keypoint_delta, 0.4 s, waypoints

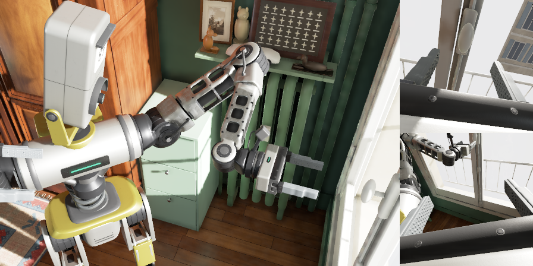R -319 569 525, 96 23 15, 18 -10 -98, 110. L 255 676 606, 94 0 -34, -34 0 -94, 79. Camera 1965, 0 66 75, 100 0 0

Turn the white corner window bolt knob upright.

R500500500 L494500502500500501499500501
